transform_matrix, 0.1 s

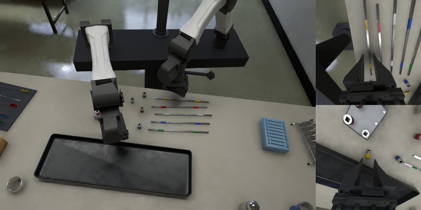R 514 -246 57, 1 0 -100, -21 98 0, 30. L 368 52 54, 1 2 -100, 99 -14 1, 25. Camera 897 -166 747, -56 12 -82, 11 99 7
right matrix: -0.978 -0.208 0.011 0.514 -0.208 0.978 -0.001 -0.246 -0.010 -0.003 -1.000 0.057; gripper: 0.030
left matrix: 0.142 0.990 0.013 0.368 0.990 -0.142 0.015 0.052 0.017 0.010 -1.000 0.054; gripper: 0.025

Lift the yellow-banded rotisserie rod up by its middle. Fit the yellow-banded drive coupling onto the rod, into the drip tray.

right matrix: -0.978 -0.208 0.011 0.515 -0.208 0.978 -0.001 -0.246 -0.010 -0.003 -1.000 0.056
left matrix: 0.148 0.989 0.014 0.369 0.989 -0.148 0.014 0.051 0.016 0.012 -1.000 0.054
